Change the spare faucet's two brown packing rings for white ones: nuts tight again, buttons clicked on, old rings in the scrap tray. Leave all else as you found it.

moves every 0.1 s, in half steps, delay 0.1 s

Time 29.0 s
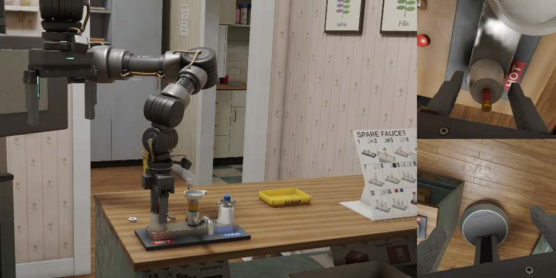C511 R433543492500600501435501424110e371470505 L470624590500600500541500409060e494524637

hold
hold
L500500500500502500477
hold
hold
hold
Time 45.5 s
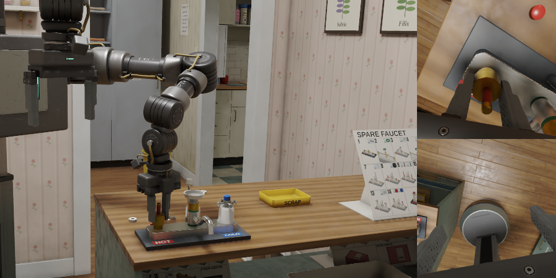C511 R433543491500600501435501424110e371470505 L470625590500600500570500571032e494528638

L500498500500390500500e501510504
L500498500500390500500
L500498500500390500500e501506504
L498498500500390500500e500502500
L498498500500392500500e499490494
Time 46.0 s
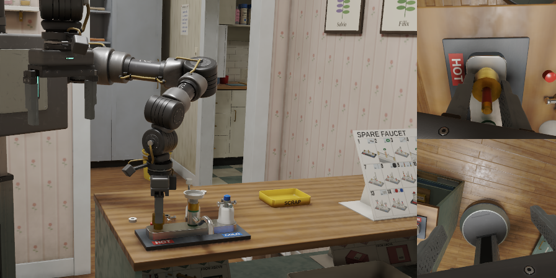C511 R433543492500600501435501424110e371470505 L470625590500600501477499597032e494531639

L500498500500392500500e499490496
L500498500500392500500
L500498500500390500500
L500498500500392500500e500502500
L500500500500390500500e499486494
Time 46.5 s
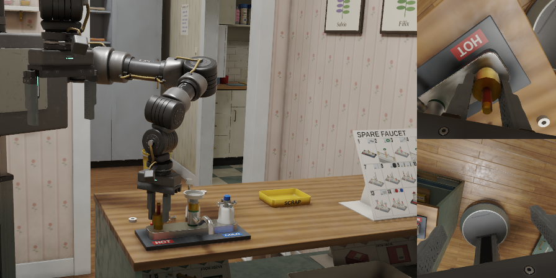C511 R433543492500600501435501424110e371470505 L470625590500600501406499534032e494531639

L500500500500390500500
L500500500500398500500e500502500
L500500500500432500500
L500500500500470500514
L500500500500492500500
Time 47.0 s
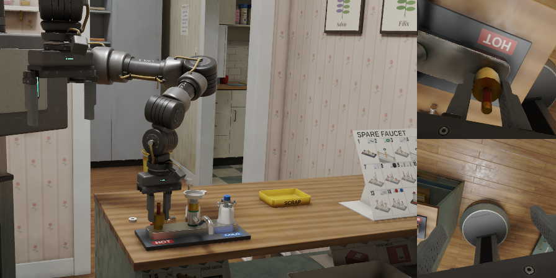C511 R433543492500600501435501424110e371470505 L470625590499600500414500449032e494530639

L500500500500498500500
L500500500500498500500
hold
hold
hold
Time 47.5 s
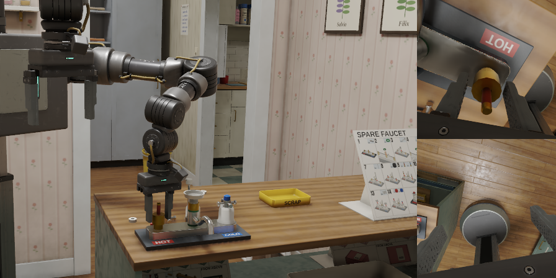C511 R433543492500600501435501424110e371470505 L470625590499600500417500445046e494530639

hold
L500498500500544500500
L500498500500590500500
L500500500500610500500e499486492
L500500500500610498500
L500500500500608498500
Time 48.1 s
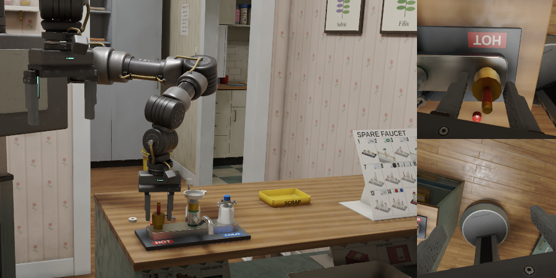C511 R433543492500600501435501424110e371470505 L470625590499600501400499493046e494529639

L500498500500610500500e499486494
L500500500500608500500
L500500500500608500500
L498500500500610500500e499490496
L500498500500610500500
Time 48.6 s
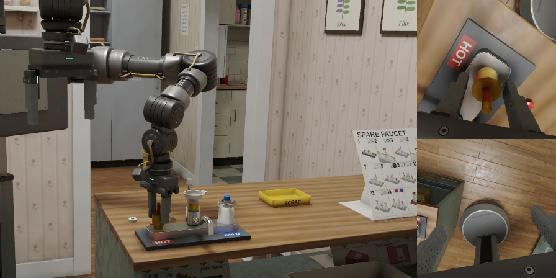C511 R433543492500600501435501424110e371470505 L470625590500600500433500574046e494526637

L500500500500610500500e497484490
L498500500500608500500
L498498500500610500500
L500498500500610500500
L500500500500608500500e497484490
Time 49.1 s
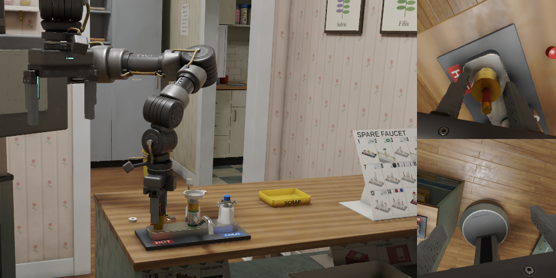C511 R433543492500600501435501424110e371470505 L470625590500600500536500593046e493523636

L500500500500610500500
L500500500500610498500
L500500500500610500500
L500500500500610500500e503504508
L500500500500608500500
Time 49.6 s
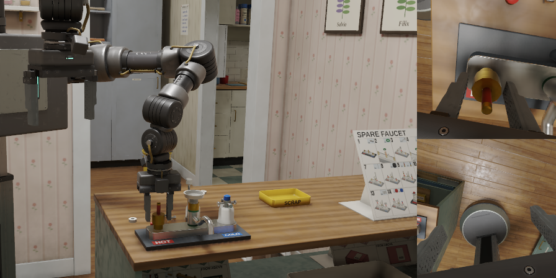C511 R433543492500600501435501424110e371470505 L470625590500600500598500521046e493520634

L500500502500610500500
L500498500500610500500
L498500500500610500500e500500500
L498500500500608500500e500508502
L500500500500608500500
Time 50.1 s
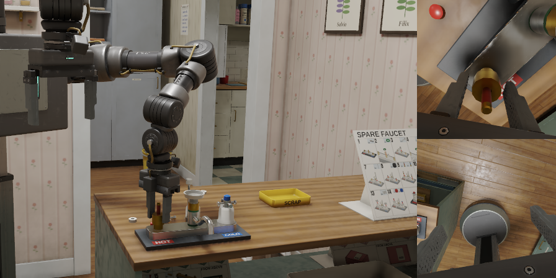C511 R433543492500600501435501424110e371470505 L470625590500600500570500429046e493520634

L500500500500602500500
L500498500500568500500
L500500500500530500477
L500500500500508500500
L500500500500504500500
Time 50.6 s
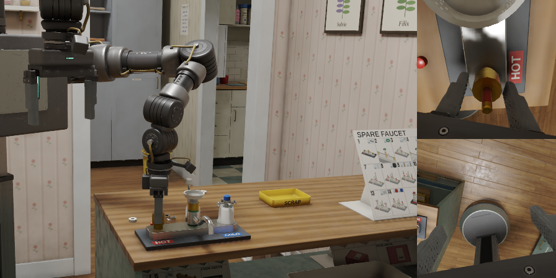C511 R433543492500600501435501424110e371470505 L470625590500600500507500400045e493519634

hold
hold
hold
hold
L500500500500454500500
L500500500500410500500
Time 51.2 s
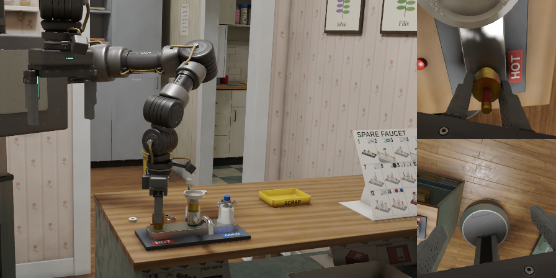C511 R433543492500600501435501424110e371470505 L470625590500600500509500400032e493519634

L500500500500392500500
L500500500500392500500e503506506
L500500500500392500500
L500500500500390500500
L500500500500390500500
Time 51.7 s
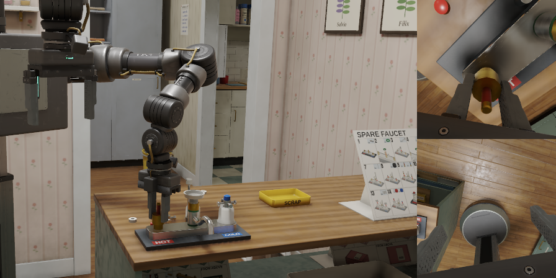C511 R433543492500600501435501424110e371470505 L470625590500600500588500452032e493522635

L500500500498390500500
Re500502500 L500500500498392500500e501508506
L500500500500392500500
L500500500500390500500
L500500500498390500500
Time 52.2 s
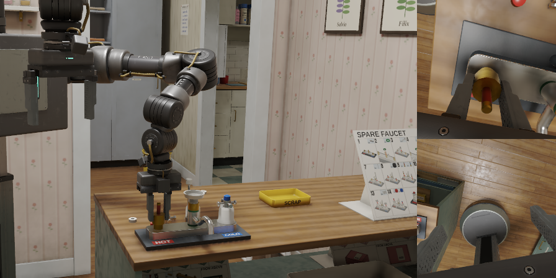C511 R433543492500600501435501424110e371470505 L470625590500600500588500547032e494525637

L500500500498390500500
Re500500500 L500500500498392500500e501506504
L500500500498390500500
L500500500498390500500
L500500500498390500500
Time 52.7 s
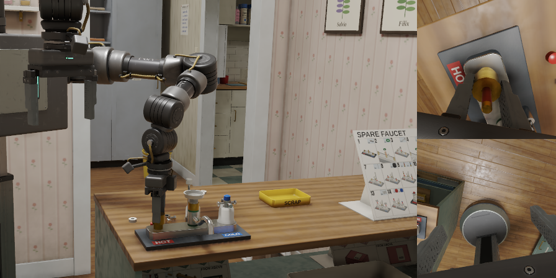C511 R433543492500600501435501424110e371470505 L470624590500600501507499600032e494528638

L500500500498392500500
L500500500498390500500e501504504
L500500500498390500500e499490496
L500500500500392500500e499490496
L500500500500392500500
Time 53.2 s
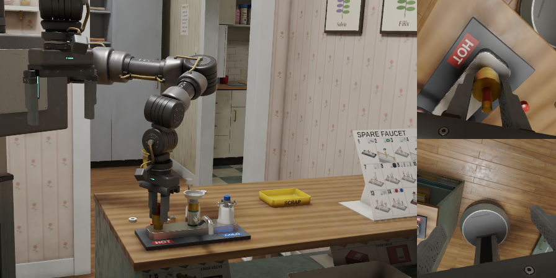C511 R433543492500600501435501424110e371470505 L470624590500600501420499560032e494529639

L500500500500392500500
L500500500500390500500e501510504
L500500500500392500500
L500500500500398500500
L500500500500432500500e500496498
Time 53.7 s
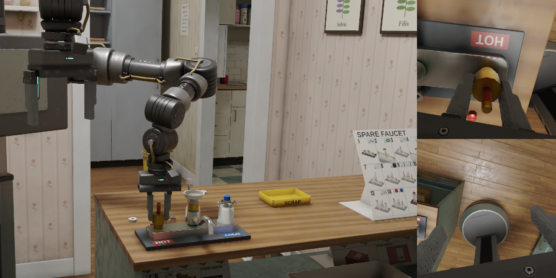C511 R433543492500600501435501424110e371470505 L470624590499600500406500466032e494531640

L500500500500470500514
L500500500500492500500
L500500500500496500500
hold
hold
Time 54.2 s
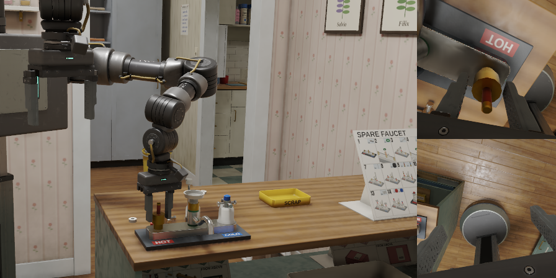C511 R433543492500600501435501424110e371470505 L470624590499600500417500445046e494531640

hold
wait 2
L500500500500544500500
L500500500500590500500e499486494
L500498500500610498500
L500498500500610498500
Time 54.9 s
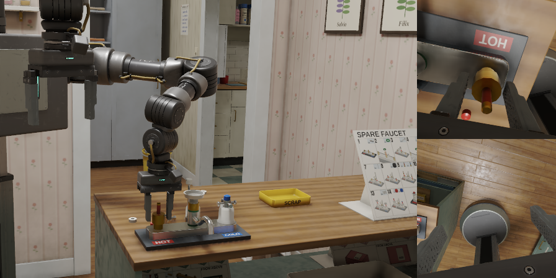C511 R433543492500600501435501424110e371470505 L470624590499600500407500464046e494530639

L498500500500608500500
L500500502500608500500e499488496
L500500502500612500500
L500500500500612500500
L500498500500610500500e499482494
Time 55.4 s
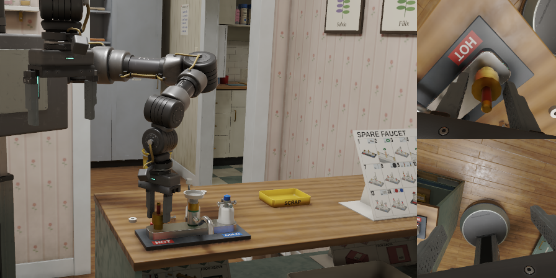C511 R433543492500600501435501424110e371470505 L470624590500600500426500567046e494527638

L500500500500610500500
L500500500500610500500
L500500500500610498500
L500498500500612498500e497486490
L498500500500610500500
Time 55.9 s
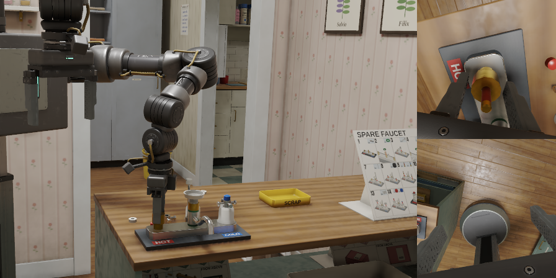C511 R433543492500600501435501424110e371470505 L470624590500600500518500598046e493524637

L498498500500608500500
L500500500500610500500e497486492
L500500500500610500500
L500500500500604500500
L500498500500568500500
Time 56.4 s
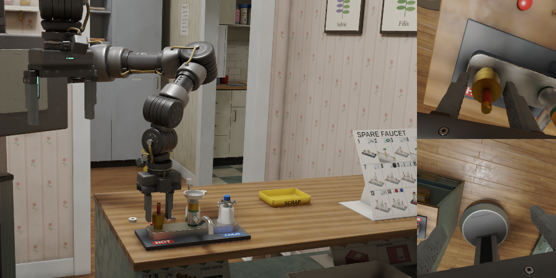C511 R433543492500600501435501424110e371470505 L470624590500600500593500537046e493520635

L500500500500530500477
L500500500500508500500
L500500500500504500500
hold
hold
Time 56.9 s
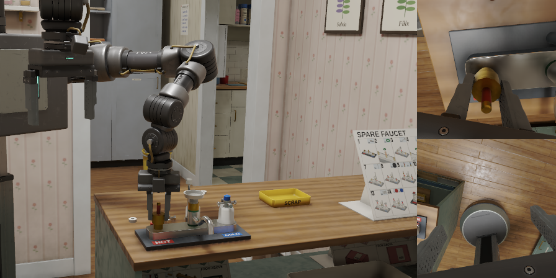C511 R433543492500600501435501424110e371470505 L470624590500600500600500506033e493519634

hold
hold
L500500500500454500500
L500500500500410500500e503506506
L500500500500392500500
L500500500500390500500
